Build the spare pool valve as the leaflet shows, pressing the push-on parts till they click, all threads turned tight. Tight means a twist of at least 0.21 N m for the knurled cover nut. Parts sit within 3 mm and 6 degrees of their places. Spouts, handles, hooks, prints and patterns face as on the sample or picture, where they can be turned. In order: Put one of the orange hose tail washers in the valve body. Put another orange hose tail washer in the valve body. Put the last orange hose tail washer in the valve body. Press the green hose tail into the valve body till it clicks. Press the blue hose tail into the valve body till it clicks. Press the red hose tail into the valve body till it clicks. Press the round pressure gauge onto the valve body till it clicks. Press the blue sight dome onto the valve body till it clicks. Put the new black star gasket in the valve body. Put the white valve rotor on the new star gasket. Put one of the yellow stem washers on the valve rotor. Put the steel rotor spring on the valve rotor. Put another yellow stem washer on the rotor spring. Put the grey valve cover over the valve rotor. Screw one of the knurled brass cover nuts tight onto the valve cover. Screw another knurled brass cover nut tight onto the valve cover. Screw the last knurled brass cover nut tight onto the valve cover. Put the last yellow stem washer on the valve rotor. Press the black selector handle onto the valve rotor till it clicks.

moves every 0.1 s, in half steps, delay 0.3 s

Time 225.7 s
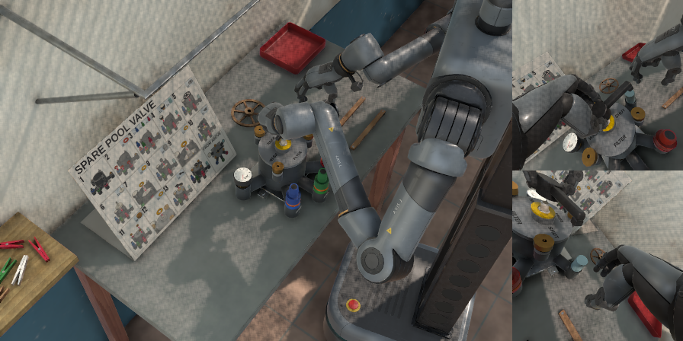C553 R540819548500600500402500521050t517513623i527580625m506580624r487540566e642781589 L515804509520596517563501422024t517475623i525432624m506436624r486457556e563780405

L502502498493498514500
L502502498493498512500
L504502498493500512500
L502506500495500510500
L502514500
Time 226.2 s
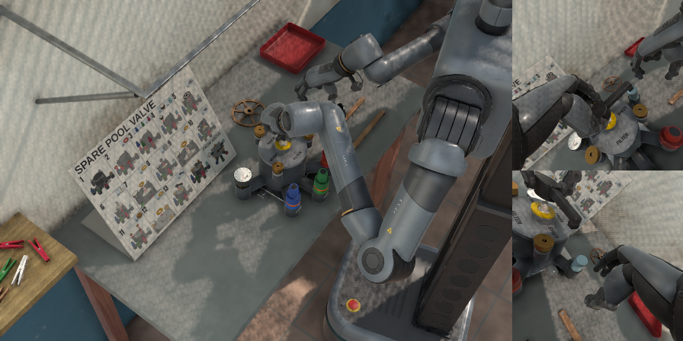C553 R540819548500600500402500521050t517513623i527580625m506580624r487540566e642781589 L515805508511599512563503423024t517475623i525432624m506436624r486457556e564780405

L500518500500500502500
L500520500
L500516498
L500510500
L502510500t504466487i498520493m500518491r500500501
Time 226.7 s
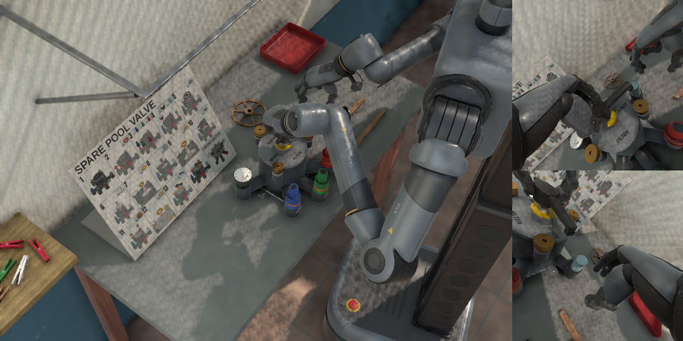C553 R540819548500600500402500521050t517513623i527580625m506580624r487540566e642781589 L515808508505599510563504422024t517475623i525432624m506436624r486457556e565781405

hold
Lt503470489i499518494m500516492
L502500498
Lt504468488i498519494m500518492
L500504498m500518491
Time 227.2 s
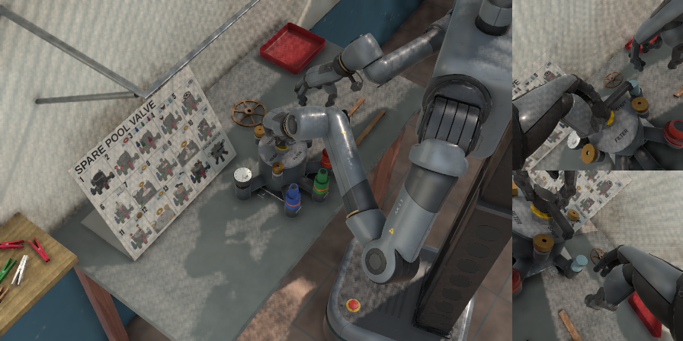C553 R540819549500600500402500521050t517513623i527580625m506580624r487540566e642781589 L515810508505599510563504422024t517475623i525432624m506436624r486457556e566781405

L500510498t505464485i498522492m500520490
L502516500t506460482i498524491m500522488
L502518500t506458480i498525490m500523487
L502522498m500523488
L502528498
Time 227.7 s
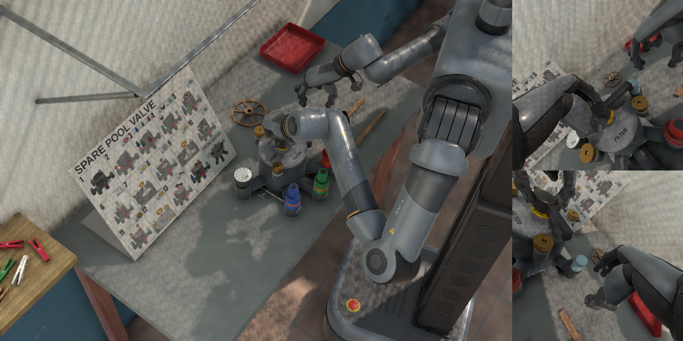C553 R540819549500600500402500521050t517513623i527580625m506580624r487540566e642781589 L515812508505599510563504422024t516474623i525432624m506436624r486457557e566781405

L502530498t506457479i498523491m500521489
L502528498
hold
hold
L500516498t506460482i498523492m500521490
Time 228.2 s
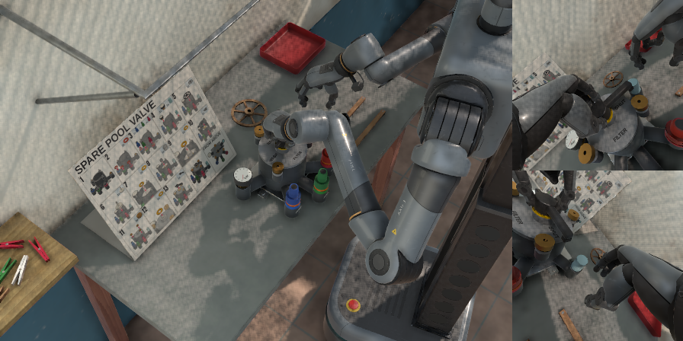C553 R540819548500600500402500521050t517513623i527580625m506580624r487540566e642780589 L515813508504599511563506423023t516473622i525432624m506436624r486457557e567781405

L500506498t505462483i498522493m500520491
L500498500t505464484i498521493m500519491
L502492500t505465485
L502492500
Lt504469488i499518494m500517492
Lt505466486i498520494m500518492
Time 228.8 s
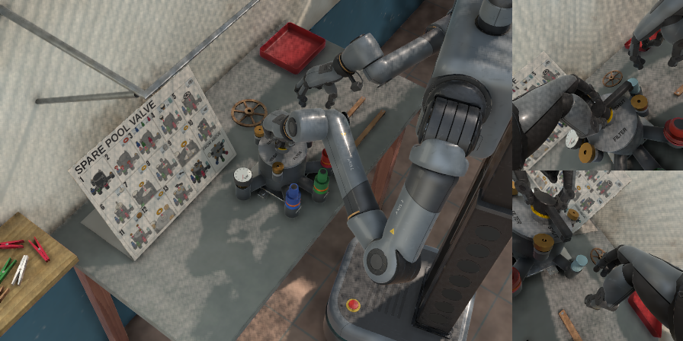C553 R540819549500600500402500521050t517513623i527580625m506580624r487540566e642781589 L515812508505599509563504423024t516473622i526431624m506435624r486457557e567781405

hold
R502500500 Lt503474491i499515496m500514494
L500498500t501491498i500505499m500505498
L500500500t500501500i500499500m500499500
Lt500501500
Lt500501500i500498500m500498500
Lt500501500i500498500m500498500
L502498498t500505500i501495500m500493500r500501502
L502482498t501511500i501489500m500488500r500501505
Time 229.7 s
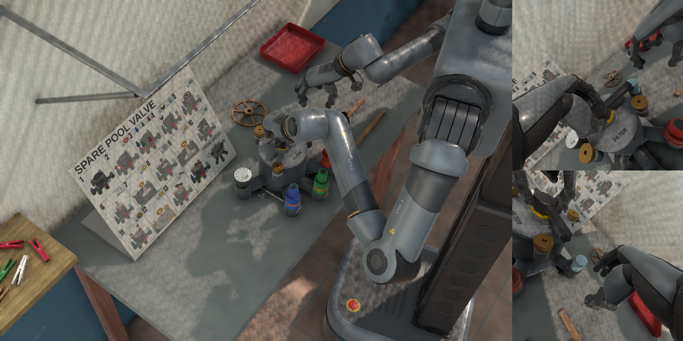C553 R540819549500600500402500521050t517513623i527580625m506580624r487540566e642780589 L515812508505599510563504422029t516476623i526429625m506433625r486457557e566781405

L500464494t501515500i501485500m500484500r500501505
L494458468t501516501i502483500m500483500r500501505
L490460437t500513501i501487500m500486500r500501505
L488468419t500508500i501495500r500501504
L488476413
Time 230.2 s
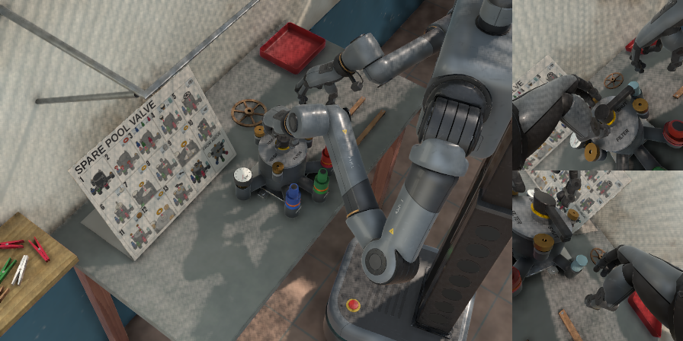C553 R540819549500600500402500521050t517513623i527580625m506580624r487540566e642780589 L515807507505599510563505422057t517489623i527415625m506418625r487458561e565781405

L488482415
L487484423r500500501e550480467
L487486431e580548530
L489490433e589584572
L490494435e566558559
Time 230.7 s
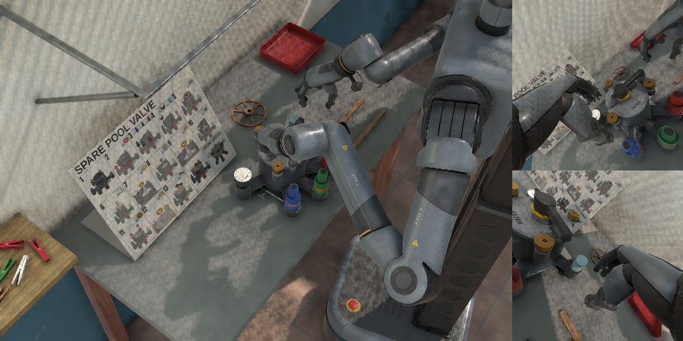C553 R540819548500600500402500521050t517513623i527580625m506580624r487540566e642780589 L512799485505599510563505422076t517499623i528407625m506407625r487459566e572769389

L492500441e537518523
L491506451
L494506470
hold
hold
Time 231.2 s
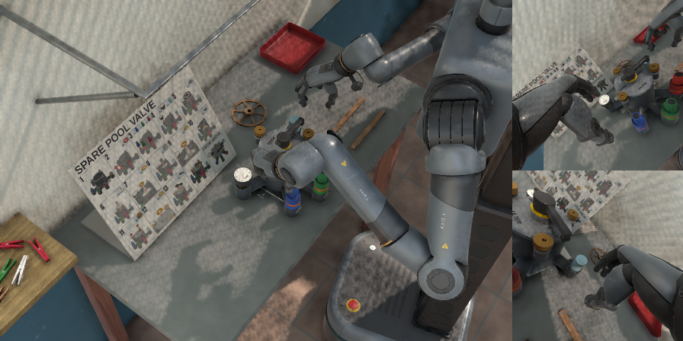C553 R540819549500600500402500521050t517513623i527580625m506580624r487540566e642780589 L509797467505599510563504422077t517500623i528407625m506407625r487459567e591780398

hold
hold
hold
hold
hold
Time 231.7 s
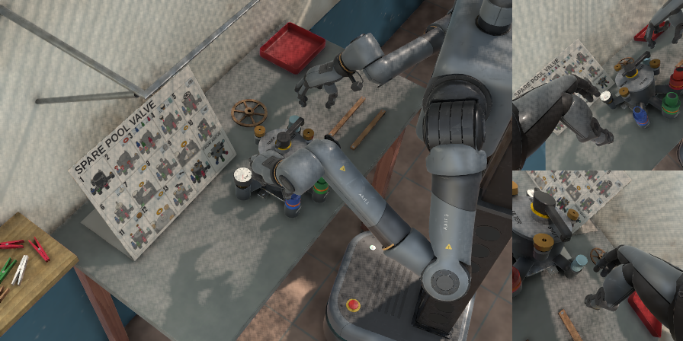C553 R540819549500600500402500521050t517513623i527580625m506580624r487540566e642780589 L509798465506599510563504422077t517500623i528407625m506407625r487459567e592779397

hold
hold
hold
hold
hold
hold
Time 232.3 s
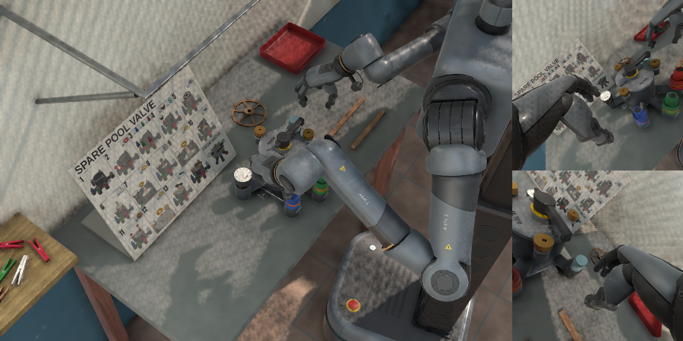C553 R540819549500600500402500521050t517513623i527580625m506580624r487540566e642780589 L509798465506599510563504422077t517500623i528407625m506407625r487459567e592779397

hold
hold
hold
hold
hold
